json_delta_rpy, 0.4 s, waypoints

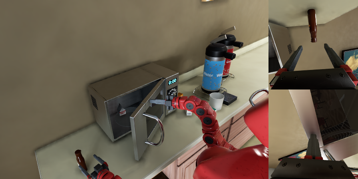R 588 376 308, 46 87 -18, -40 2 -91, 0. L 322 749 123, 69 71 -14, -72 70 1, 80. Camera -284 429 898, 87 5 -50, 1 -100 -9

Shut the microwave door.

{"right": {"position": {"x": 22.5, "y": 71.8, "z": -0.8}, "rotation": {"roll": 3.6, "pitch": -2.1, "yaw": -6.0}}, "left": {"position": {"x": 0.1, "y": -0.1, "z": 0.1}}}
